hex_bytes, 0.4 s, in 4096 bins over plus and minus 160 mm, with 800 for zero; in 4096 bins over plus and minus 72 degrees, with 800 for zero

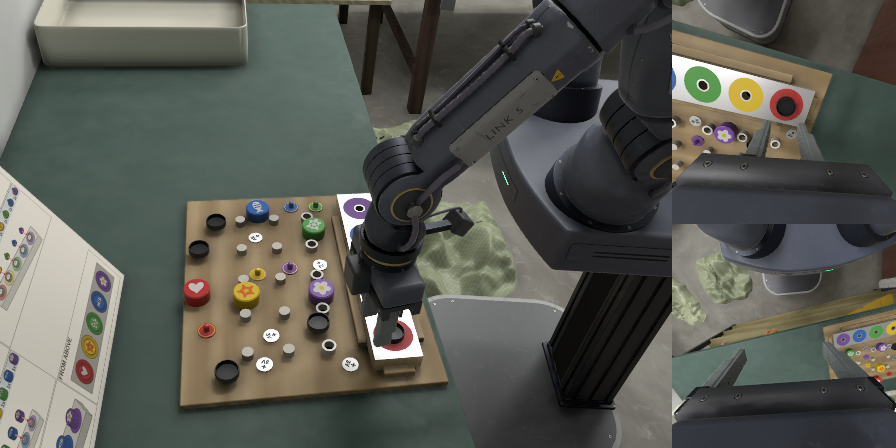R 194 374 972, 0 100 0, -2 0 -100, 110. L 94 614 499, 0 100 0, 30 0 -95, 37. Base. Camera 679, 5 67 74, 100 -7 0

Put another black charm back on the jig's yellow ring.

7F88008028008008000003D37E484480D8086F3A8E800800800
